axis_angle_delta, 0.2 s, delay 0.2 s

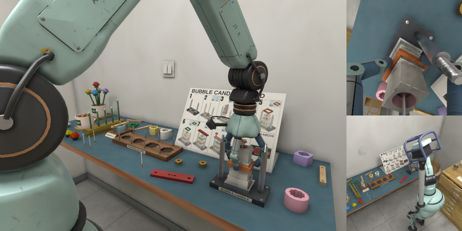R 385 -251 893, 0 0 -100, 98 -19 0, 63, tips 0 -31 145, 34 20 146, -41 24 146. Base. Camera -156 -291 1174, 87 41 -26, 42 -91 -2

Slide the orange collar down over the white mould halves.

position: -0.1 0.0 0.2; rotation: 0.80 0.59 -0.07 0.2; gripper: 4.8; thumb: 0.0 1.0 -0.3; index: -1.4 -0.8 -0.3; middle: 1.5 -0.8 -0.2
base: 0.0 0.0 0.0
